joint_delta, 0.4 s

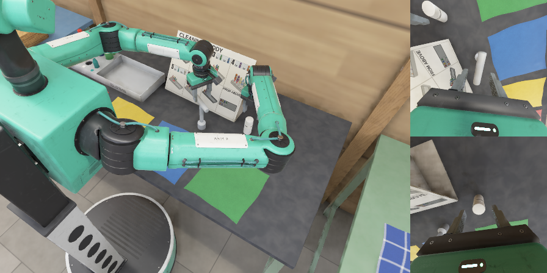R joints 72 54 -80 87 -100 85 -140, 633 -387 124, 0 0 -100, -14 -99 0, 62. L joints 82 -8 -85 73 81 -93 -38, 542 -191 203, 0 0 -100, -87 49 0, 52. Torso joints 687. Base. Camera -161 -634 1008, 52 32 -79, 52 -85 0

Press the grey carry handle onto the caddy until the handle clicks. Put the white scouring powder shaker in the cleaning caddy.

R482498494496490478500500 L476501484496480519497500 B500500500
